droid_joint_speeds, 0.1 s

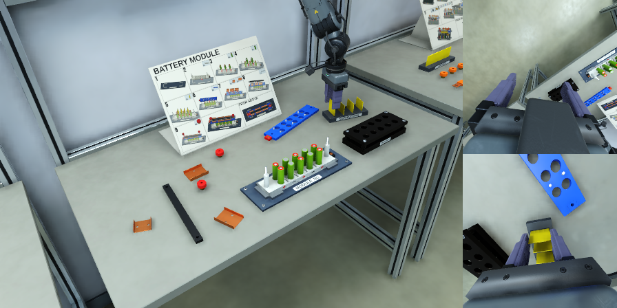R joints -11 76 -89 109 11 -32 -40, -18 -402 66, -1 0 -100, -83 -55 0, 43. L joints 115 -8 -125 114 -46 8 -152, 318 -39 348, 0 0 -100, 0 -100 0, 94. Torso joints 710. Base. Camera 1215 -317 747, -75 -30 -59, -31 95 -8

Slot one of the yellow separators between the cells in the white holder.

[0.08, 0.32, 0.07, 0.38, -0.18, -0.07, -0.01, 0.65, 0.00, 0.00, 0.00, 0.00, 0.00, 0.00, 0.00, 0.00, 0.000, 0.000, 0.000, 0.00]
